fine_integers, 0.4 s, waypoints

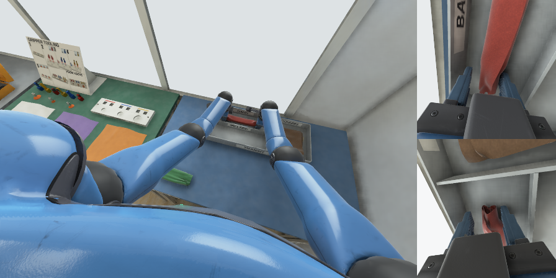R 737 -105 29, 34 0 -94, -94 0 -34, 50. L 737 107 30, 34 0 -94, -94 -1 -34, 51. Base. Camera 95 20 805, 49 15 -86, 29 -96 0
73660,-10544,2888,-20354,20300,-3566,5016,73655,10742,2970,-20392,20253,-3621,5061,0,0,0

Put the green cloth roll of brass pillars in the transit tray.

73692,-10554,3332,-20373,20314,-3646,5615,73709,10773,3249,-20367,20338,-3605,5560,0,14,0
